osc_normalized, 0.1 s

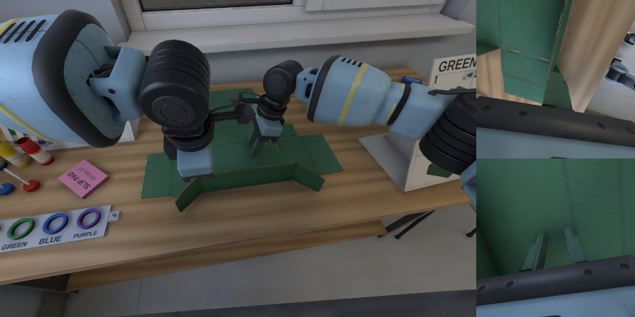R 597 -72 777, -2 26 -97, 99 10 1, 30. L 448 52 878, 16 1 -99, -98 -10 -16, 0. Base. Camera 215 -4 1206, 62 -4 -79, -6 -100 0

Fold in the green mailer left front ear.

[0.000, 0.000, 0.000, 0.000, 0.000, 0.000, 0.45, -0.101, 0.072, -0.050, -0.004, 0.026, 0.000, 0.99, 0.000, 0.000, 0.000]
